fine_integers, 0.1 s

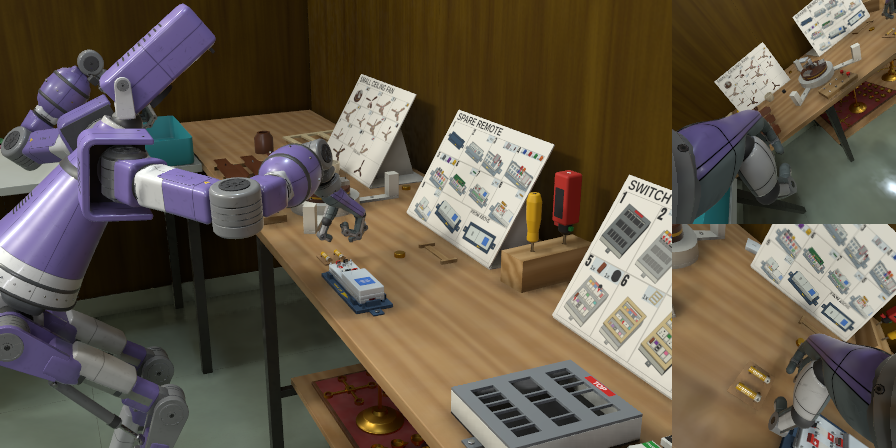R 531 -252 50, -19 -1 -98, 98 2 -19, 25, tips 16 18 107, 16 73 108, 6 44 74, -10 41 66. L 199 440 202, 0 0 -100, -100 9 0, 8, tips 18 -30 106, 18 -64 108, 6 -43 74, -10 -41 66. Base. Camera -70 -1825 696, 33 88 -34, 93 -36 -3
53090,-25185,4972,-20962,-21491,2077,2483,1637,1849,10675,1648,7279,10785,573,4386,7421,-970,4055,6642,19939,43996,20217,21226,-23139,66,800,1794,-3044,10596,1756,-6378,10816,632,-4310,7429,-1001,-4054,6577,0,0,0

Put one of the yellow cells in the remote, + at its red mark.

53323,-23698,3072,-20958,-21451,2050,1259,1737,2949,10675,1748,6779,10785,571,4385,7411,-968,4055,6652,19935,43966,20225,21227,-23140,81,810,1786,-3021,10604,1742,-6360,10812,628,-4323,7453,-1000,-4047,6532,10,5,1
